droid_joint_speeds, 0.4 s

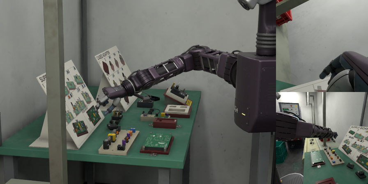R joints 99 87 -114 112 38 -11 26, 520 -338 139, 58 -7 -81, 71 54 46, 23, tips 13 15 105, 13 64 106, 5 37 63, -8 34 56, -18 32 50. Torso joints 604. Base. Camera 642 1290 579, -15 -96 -22, -99 15 1

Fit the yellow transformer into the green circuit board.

[0.00, -0.07, 0.10, 0.02, 0.41, -0.75, 0.58, 0.71, 0.000, 0.000, 0.000, 0.000, 0.000, 0.000, 0.000, 0.000, 0.000, 0.000, 0.000, 0.000, 0.000, 0.000, 0.000, 0.000, 0.000, 0.000, 0.000]
